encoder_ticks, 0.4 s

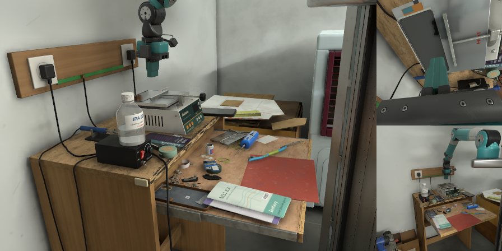R joints 48 70 71 0 33 -88, 616 -532 267, 6 -7 -100, -63 77 -9, 0. Torso joints 872. Camera 871 449 420, -34 -88 -32, -93 37 -5
2596,2848,2860,2047,2426,1051,0,872

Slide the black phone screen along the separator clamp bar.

2632,2946,2686,2036,2492,966,0,872
